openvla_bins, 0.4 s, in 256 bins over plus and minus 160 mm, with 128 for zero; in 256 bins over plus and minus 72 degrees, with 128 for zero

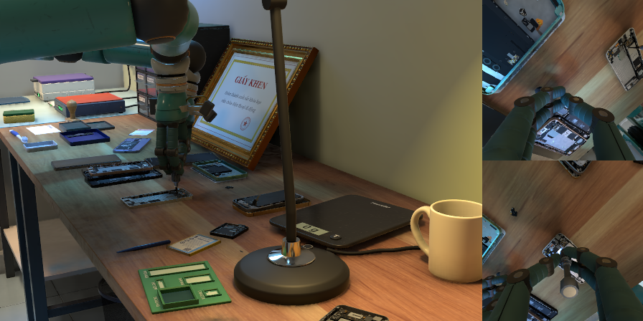R -125 11 1291, 3 97 24, -31 24 -92, 4, tips 0 -10 145, 12 10 146, -12 12 145. L -152 6 1442, -17 98 1, -34 -5 -94, 0, tips 0 6 145, 12 -4 146, -12 -3 146. Base. Camera 391, -2 -97 -25

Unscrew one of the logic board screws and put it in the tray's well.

128 128 128 128 128 128 0 128 129 128 128 128 128 128 127 128 128 128 128 128 128 128 0 128 128 128 128 128 128 128 128 128 128 128 128
